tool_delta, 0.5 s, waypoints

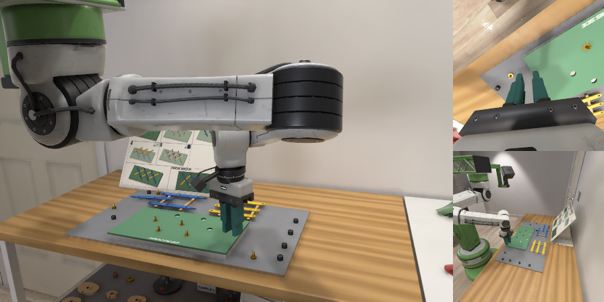R 0 386 769, 0 100 0, -74 0 67, 20. Base. Camera 461, -1 25 97, 100 4 0

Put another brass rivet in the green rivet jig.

R488448524500500459500 B500500500
